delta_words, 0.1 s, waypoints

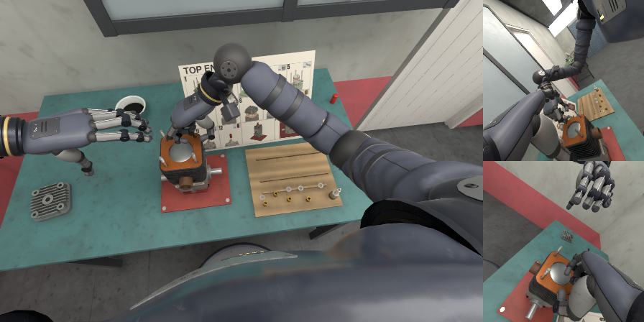R -118 491 302, 0 99 -13, -99 -2 -16, 16, tips 17 25 107, 17 69 108, 6 43 74, -10 40 66, -21 39 59. L -236 390 209, 39 91 12, -86 41 -31, 96, tips 15 28 114, 21 -121 115, 4 -124 113, -12 -125 110, -28 -116 93. Base. Head -16 63. Camera 733, 0 89 45, 100 0 0

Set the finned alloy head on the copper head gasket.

R right 12 up 25 near 3 tipaway 0t501500500i500500500m500500500l499500500 L left 52 down 39 away 41 tipnear 2 ccw 9 tipleft 1t500500499i500501501m500504504r500503504l499500500 B500500499 E495500
